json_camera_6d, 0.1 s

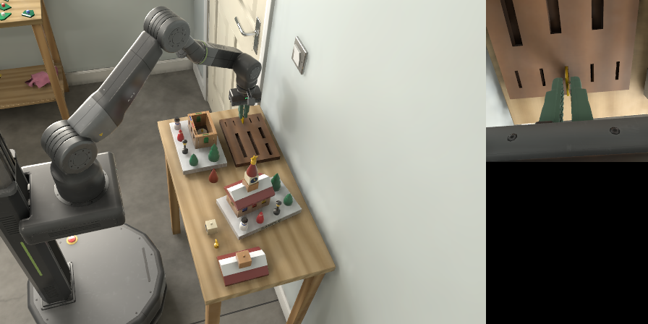R 1 -181 1729, -7 64 77, -96 17 -24, 8. Base. Camera 1273, 7 -63 -77
{"arm": {"position": [0.001, -0.181, 1.729], "rotation": [0.284, 0.750, -0.597, -0.956, 0.174, -0.237], "gripper": 0.008}, "base": [0.000, 0.000, 0.000]}

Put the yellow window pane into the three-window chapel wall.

{"arm": {"position": [0.000, -0.181, 1.729], "rotation": [0.284, 0.754, -0.592, -0.956, 0.175, -0.235], "gripper": 0.005}, "base": [0.000, 0.000, 0.000]}
